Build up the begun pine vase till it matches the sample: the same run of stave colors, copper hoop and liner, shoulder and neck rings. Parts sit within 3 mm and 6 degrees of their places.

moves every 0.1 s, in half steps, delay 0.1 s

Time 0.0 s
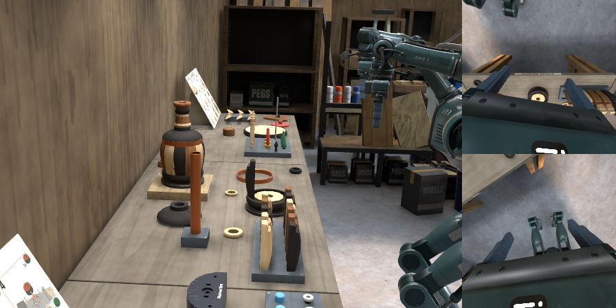C515 R627571751500600501528499596110e684530798 L614573649500600500471500404110e682535623

hold
R500496500 L500496500
R500488500e500488500 L500488500e500488500
R500474500e500472500 L500474500e500474500
R500462500e500460500 L500462500e500460500
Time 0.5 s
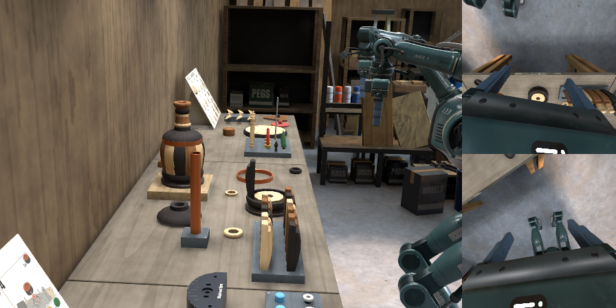C515 R627569751500600501528499596110e684529798 L614571649500600500471500404110e682534623

R500452500e500456500 L500452500e500456500
R500446500e500456497 L500446500e500452503
R500452500e500456497 L500450500e500454503
R500454500e501458499 L500454500e500456503
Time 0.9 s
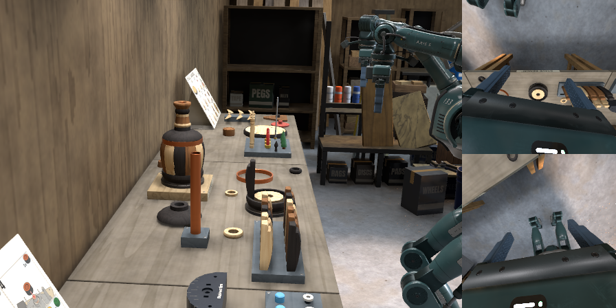C515 R627558751500600501528499596110e684520798 L614561648500600500471500404110e682525623

R500460500e500458500 L500460500e500458500
R500458500e499458501 L500460500e500458500
R500458500e499458501 L500458500e499458499
R500458500e500456500 L500456500e499458499
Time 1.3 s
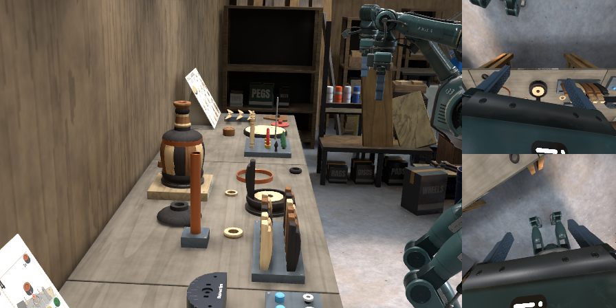C515 R627549751500600501528499596110e684511797 L614552648500600500471500404110e682516623

R500458500e500456500 L500458500e500458500
R500456500e500458500 L500458500e500456500
R500456500e500458500 L500456500e500456500
R500460500e500456500 L500458500e500458500
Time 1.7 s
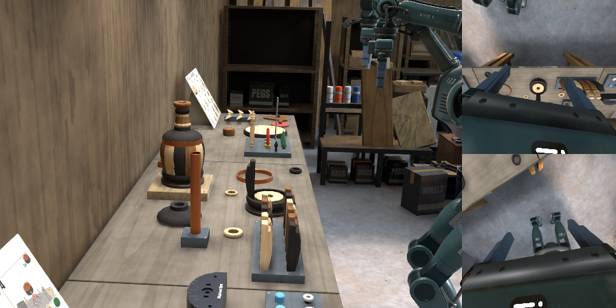C515 R627540751500600501528499596110e684502797 L614543648500600500471500404110e682507623

R500460500e500456500 L500460500e500458500
R500460500e500458503 L500462500e501458499
R500468500e499458504 L500468500e501460496
R500480500e500470503 L500480500e501472496
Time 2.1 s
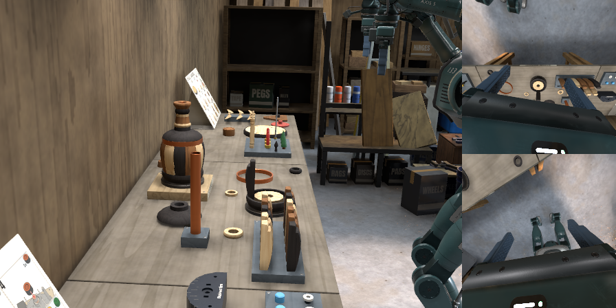C515 R627532751500600501528499596110e684493798 L614535649500600500471500404110e682498623

L500492500
hold
hold
hold
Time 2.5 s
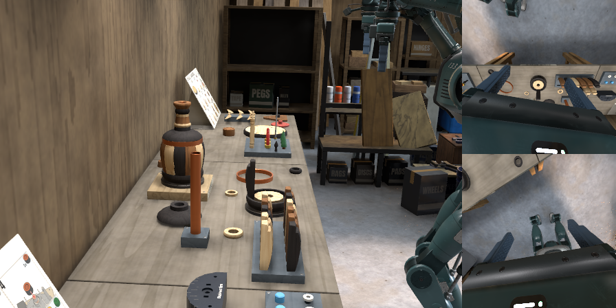C515 R627530751500600501528499596110e684489798 L614533649500600501471500404110e682495623

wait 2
B502502501
B505506502
B509510503
B512514505
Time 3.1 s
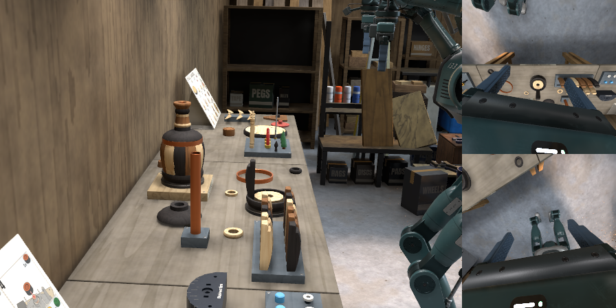C515 R626530750500600501528499596110e683489797 L613533648500600500471500404110e681495622

B515518506
B518521507
B521524508
B523527510
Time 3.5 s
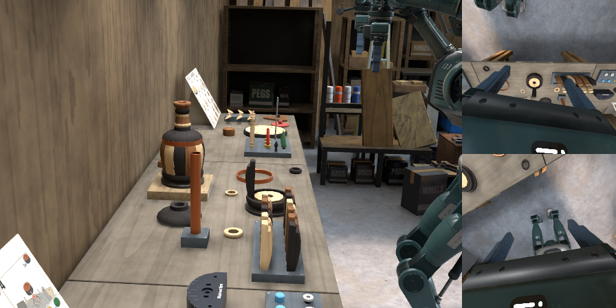C515 R618530743500600501526499596110e674489791 L607533641500600500473500404110e675495616

B526530511
B528532512
B530535512
B531537512
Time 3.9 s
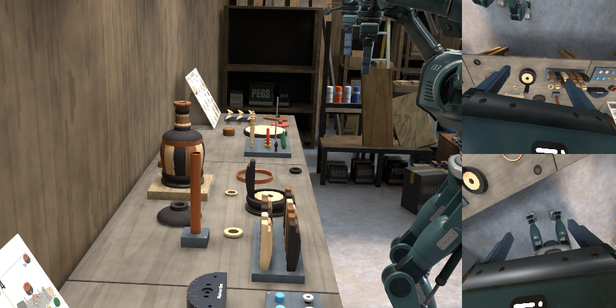C515 R603530731500600501523499597110e658489781 L596533628500600500476500403110e665495606

B532538513
B533539514
B534540514
B535541514
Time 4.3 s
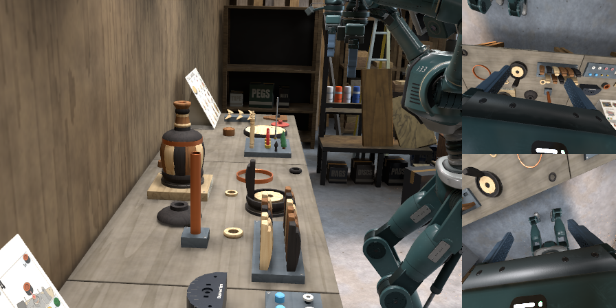C515 R586530715500600501520499598110e639489766 L582533611500600500480500402110e652495592

B535541514
B534540514
B533539514
B532538514
